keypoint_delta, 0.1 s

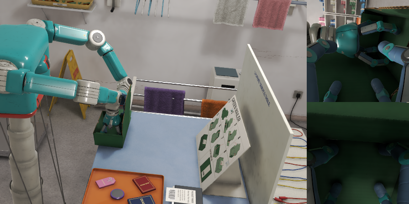R -114 1072 1542, 0 100 0, -69 0 72, 76, tips 0 -44 123, 45 0 123, 0 45 123, -45 0 123. L -98 982 1651, -11 16 -98, -76 62 18, 77, tips 0 45 123, 45 0 123, 0 -45 123, -38 0 123. Base. Camera 1087, 4 49 87, 100 -9 0

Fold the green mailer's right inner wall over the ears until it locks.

R497513497506499497500501503i497500501m500501500r503500500 L493512500499506501502495499t500500500i500500500m500500500r486500499 B500500500
